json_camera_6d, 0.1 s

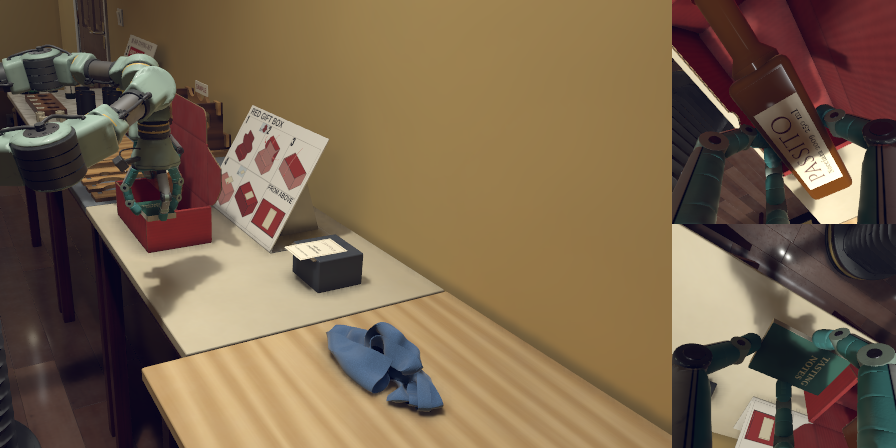R -359 -30 1330, -5 93 36, -50 -33 80, 59, tips 0 -34 145, 35 20 146, -34 19 146. L -434 -122 1593, 4 91 41, 86 -24 45, 37, tips 0 42 146, 6 -17 140, -6 -17 140. Base. Camera 635, 5 -93 -36
{"right": {"position": [-0.359, -0.030, 1.330], "rotation": [-0.862, 0.141, -0.486, -0.504, -0.330, 0.798], "gripper": 0.059, "thumb": [0.000, -0.034, 0.145], "index": [0.035, 0.020, 0.146], "middle": [-0.034, 0.019, 0.146]}, "left": {"position": [-0.434, -0.122, 1.593], "rotation": [-0.512, -0.335, 0.791, 0.858, -0.240, 0.453], "gripper": 0.037, "thumb": [0.000, 0.042, 0.146], "index": [0.006, -0.017, 0.140], "middle": [-0.006, -0.017, 0.140]}, "base": [0.000, 0.000, 0.000]}

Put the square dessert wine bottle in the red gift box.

{"right": {"position": [-0.359, -0.030, 1.329], "rotation": [-0.862, 0.142, -0.486, -0.504, -0.330, 0.798], "gripper": 0.044, "thumb": [0.000, -0.030, 0.144], "index": [0.015, 0.016, 0.141], "middle": [-0.014, 0.016, 0.141]}, "left": {"position": [-0.434, -0.124, 1.592], "rotation": [-0.512, -0.336, 0.791, 0.858, -0.241, 0.453], "gripper": 0.022, "thumb": [0.000, 0.009, 0.135], "index": [-0.002, 0.001, 0.131], "middle": [0.002, 0.001, 0.131]}, "base": [0.000, 0.000, 0.000]}
